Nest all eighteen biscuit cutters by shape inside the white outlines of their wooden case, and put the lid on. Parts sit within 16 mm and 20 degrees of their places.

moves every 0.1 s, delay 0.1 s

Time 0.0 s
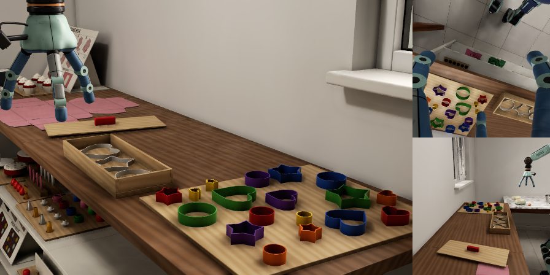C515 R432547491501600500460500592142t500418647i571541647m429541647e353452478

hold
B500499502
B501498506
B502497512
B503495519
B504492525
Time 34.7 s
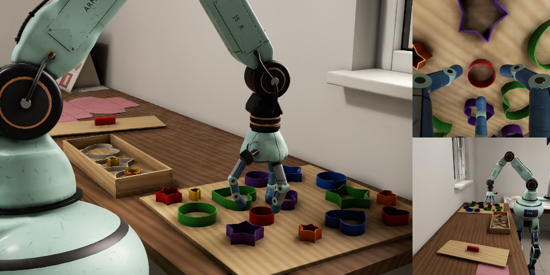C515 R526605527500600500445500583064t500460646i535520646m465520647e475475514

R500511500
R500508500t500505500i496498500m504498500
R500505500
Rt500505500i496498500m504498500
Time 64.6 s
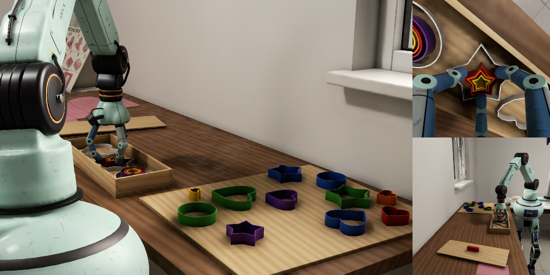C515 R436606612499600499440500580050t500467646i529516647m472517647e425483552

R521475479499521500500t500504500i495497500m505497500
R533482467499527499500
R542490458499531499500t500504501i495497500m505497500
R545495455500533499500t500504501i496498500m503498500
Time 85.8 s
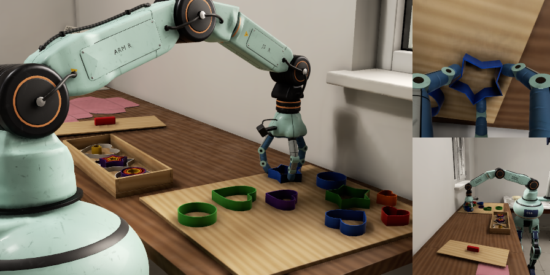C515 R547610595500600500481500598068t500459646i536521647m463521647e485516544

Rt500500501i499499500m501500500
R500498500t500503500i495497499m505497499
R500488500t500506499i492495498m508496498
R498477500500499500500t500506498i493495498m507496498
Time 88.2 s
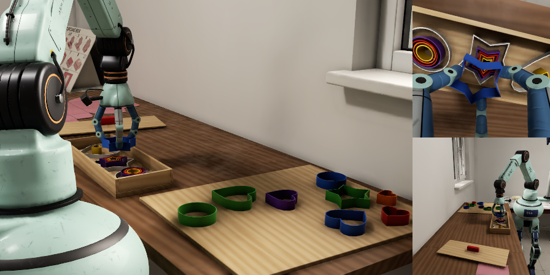C515 R438596613500600499477501597060t500460647i532519647m468519646e426479548

R495509501
R499503500500500501500
R500500500
hold
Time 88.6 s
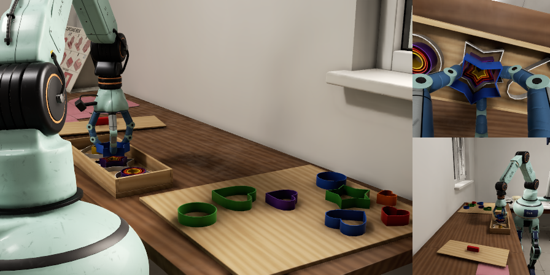C515 R436600614500600499477501597060t500460647i532519647m468519646e424481550

hold
R500503501500497499500
R500507501500495499500
R500508500500496499500
R500508500
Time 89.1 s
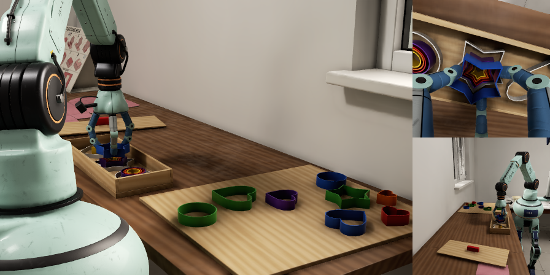C515 R436601614500600499473501596060t500460647i532519647m468519646e424482551

R500508500
R500507500
R500506500
R499506500500501500500
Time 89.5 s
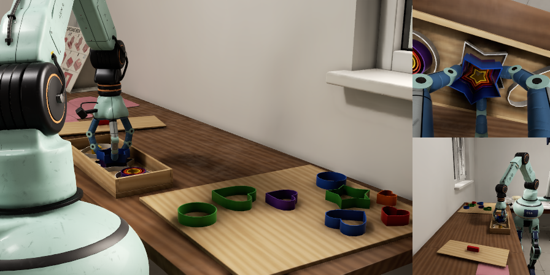C515 R436604614501600499472502596060t500460647i532519647m468519646e424484552

R499506499
R499505499t500506499i497495499
R500503499t500502500i499498500m500499500
Rt500499500i501501500m499501500
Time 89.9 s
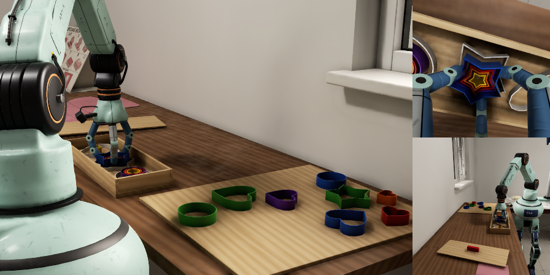C515 R435607614501600499472502596060t500460647i532519647m468519646e424485553

Rt500497500i503502500m497502500
R500500500t500496500i504502500m496502500
hold
Rt500499500i504501500m497501500
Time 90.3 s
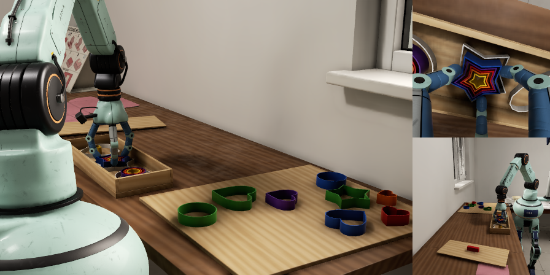C515 R435607614501600499472502596066t500457647i534521647m466520646e424485553

hold
Rm498501500
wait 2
R500489500
R503477499
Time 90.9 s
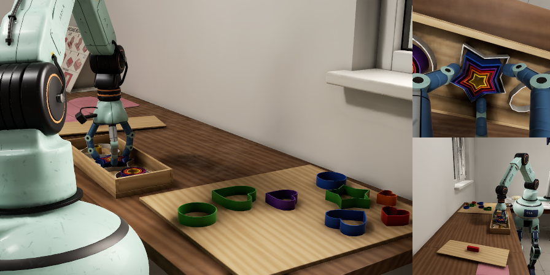C515 R435607614501600499472502596072t500456647i538522647m463522646e424485553

R513473495500501500500
R525476490500502500500t500495500i505503500m495503500
R539482484500502500500t500492500i508504500m492505500
R550490479500502500500m493504500
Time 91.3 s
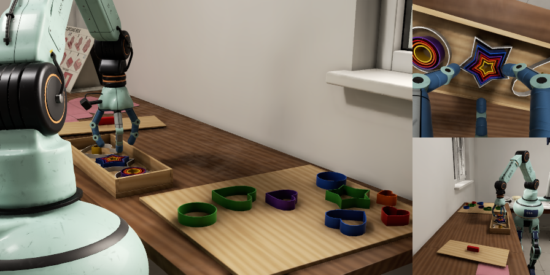C515 R441597611501600499474501596074t500455647i539523647m462522646e426479548

R556495476500503500500
R556498476
R556500476500502500500
R556501476499503500500
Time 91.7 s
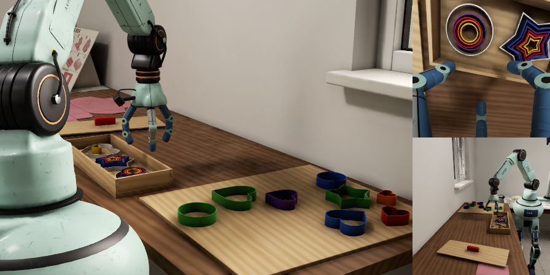C515 R464594602500600500477500597088t500448647i545526647m455526646e437475542

R556500477499503499500
R557500477500503499500
R556500476
R557500476500502499500
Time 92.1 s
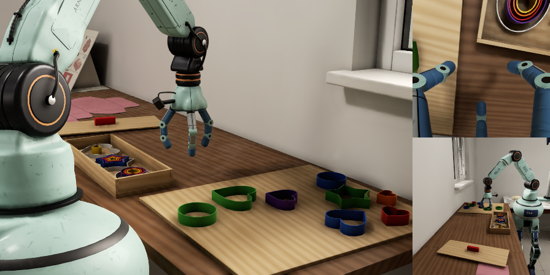C515 R489594592500600499481501598088t500448647i545526647m455526646e449476539

R556501477500503499500
R556501477500503500500
R556500477500502500500
R556500476500502499500
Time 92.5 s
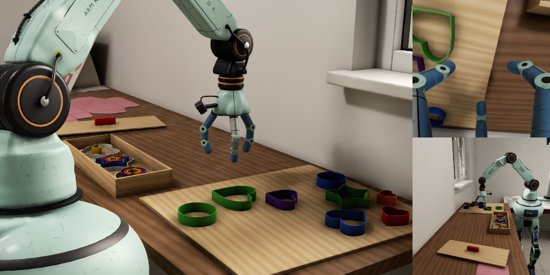C515 R511594583500600500484500599088t500448647i545526647m455526646e463480536

R557500476500503499500
R557501477500503499500
R556501477500503499500
R557501476
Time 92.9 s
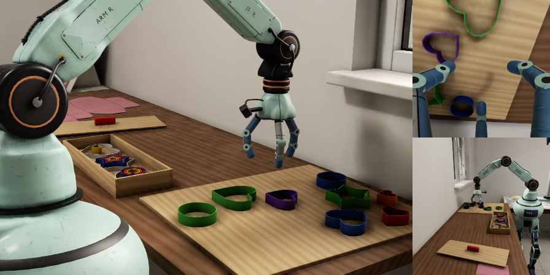C515 R539594571500600500488500599088t500448647i545526647m455526646e477488531

R557501476500502499500
R555502477500503499500
R551507479
R543513482500502500500
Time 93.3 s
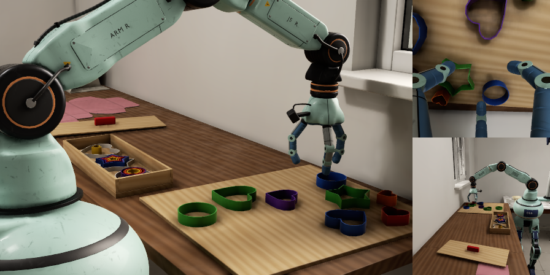C515 R564594561500600500492500600088t500448647i545526647m455526646e492501526

R527517488
R512518495501501499500
R503511500
hold
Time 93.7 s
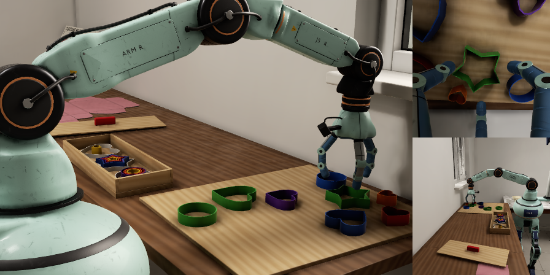C515 R577601555499600500494500600088t500448647i545526647m455526646e501515522

hold
hold
R501506500
R502512499
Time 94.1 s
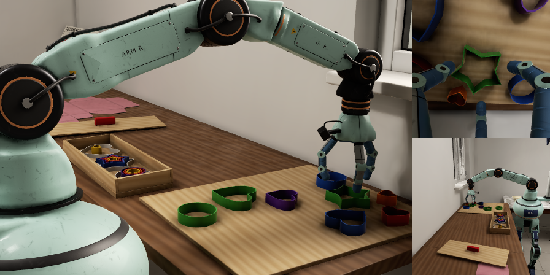C515 R577602555500600500494500600088t500448647i545526647m455526646e501515522

R501515500
R500514500
R499511500
R500508500t500505500i496498500m504497500
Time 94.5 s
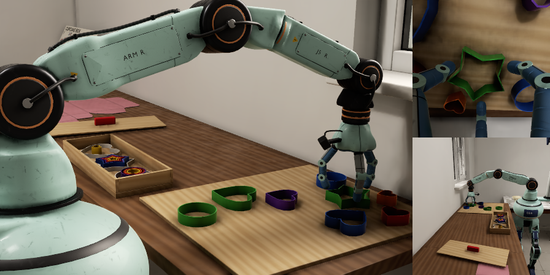C515 R577607555500600500494500600088t500448647i545526647m455526646e502518523

R500505500
Rt500505500i496498500m504497500
Rt500505500i496498500m504498500
R500500500t500505500i496498500m504498500
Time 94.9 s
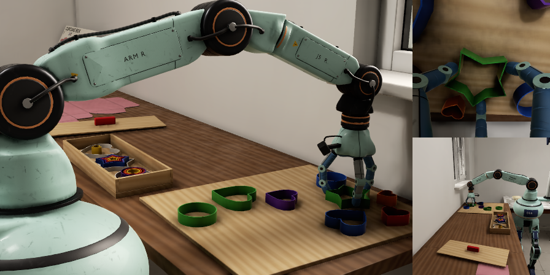C515 R577610555500600500494500600080t500453647i542524647m458524646e502519523

Rt500505500i496497500m504498500
Rt500500499i499500500m500500501
R500498500t500504499i496497499m504497499
R500488500t500507499i492495499m508495499
